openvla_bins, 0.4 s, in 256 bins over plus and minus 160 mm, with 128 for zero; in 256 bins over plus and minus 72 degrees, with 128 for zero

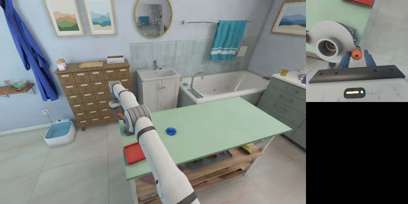R -237 90 948, 0 84 55, -76 35 -54, 42. Camera 1598, 0 -83 -55

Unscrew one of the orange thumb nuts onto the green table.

128 128 128 128 128 128 4
